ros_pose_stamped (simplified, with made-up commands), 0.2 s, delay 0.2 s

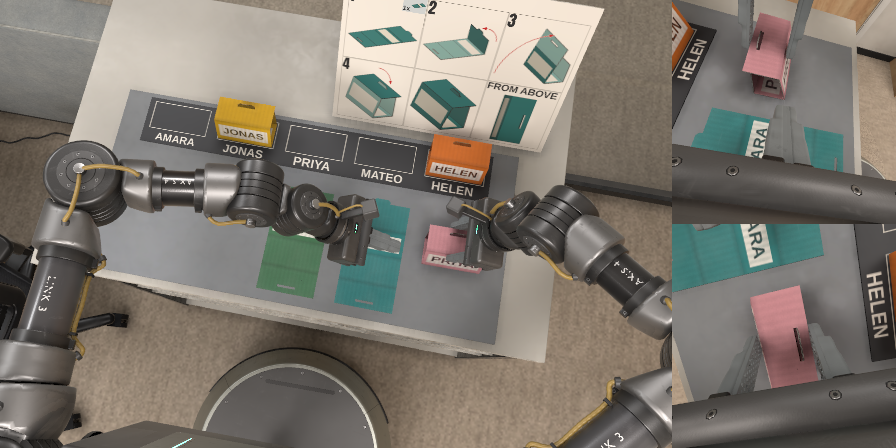R 508 -271 845, 0 34 -94, 100 -1 0, 50. L 477 -156 869, -2 -76 -64, -100 2 0, 0. Base. Camera 269 -106 1879, 22 5 -97, 17 -99 -1
right_pose: {position: {x: 0.5082, y: -0.2711, z: 0.8453}, orientation: {x: -0.701, y: -0.692, z: -0.121, w: 0.123}}
right_gripper: {position: 0.0502}
left_pose: {position: {x: 0.4772, y: -0.1562, z: 0.8695}, orientation: {x: 0.637, y: -0.645, z: 0.295, w: 0.302}}
left_gripper: {position: 0.0000}
base: {forward: 0.0000, left: 0.0000, turn_left: 0.000}

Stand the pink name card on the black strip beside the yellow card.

right_pose: {position: {x: 0.5074, y: -0.2706, z: 0.8520}, orientation: {x: -0.701, y: -0.692, z: -0.122, w: 0.123}}
right_gripper: {position: 0.0474}
left_pose: {position: {x: 0.4767, y: -0.1473, z: 0.8694}, orientation: {x: 0.637, y: -0.646, z: 0.295, w: 0.302}}
left_gripper: {position: 0.0400}
